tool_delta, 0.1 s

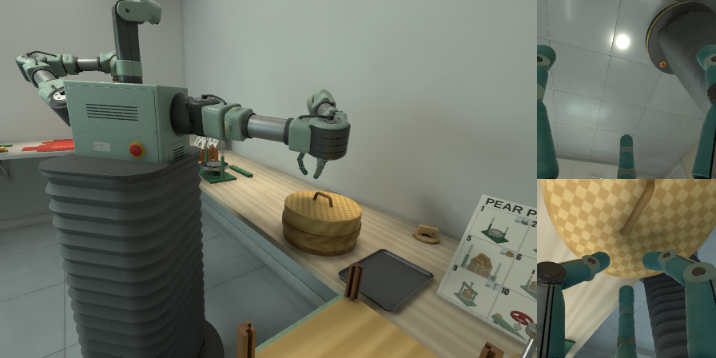R 175 252 892, 0 100 0, -79 0 -62, 40, tips 0 -28 147, 24 14 147, -24 14 147. L -640 139 1191, 0 100 0, 99 0 -15, 142, tips 0 82 147, 71 -41 147, -71 -41 147. Base. Camera 490, 2 30 95, 100 -5 0

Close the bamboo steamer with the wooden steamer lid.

R436511461499501500501t500500500i500500500m500500500 L500500500500500500500 B500500500
